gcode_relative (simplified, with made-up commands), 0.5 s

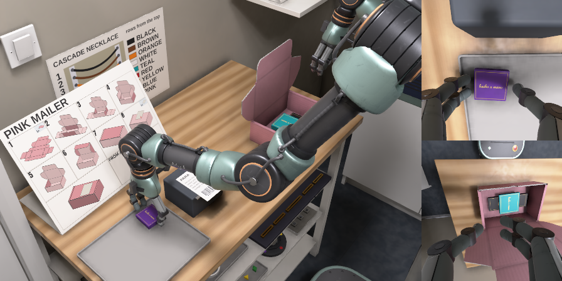R 412 -228 210, 17 15 -97, -2 99 15, 25, tips 0 -22 145, 12 21 146, -12 20 146. L 513 400 30, 0 0 -100, -100 6 0, 65, tips 0 42 146, 12 -41 147, -12 -40 147. Base. Camera -116 857 927, 51 -56 -65, -75 -66 -1

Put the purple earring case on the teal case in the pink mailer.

T2 G91 G1 X-8.3 Y0.7 Z-1.0 A0.0 B0.0 C0.0 S65.1
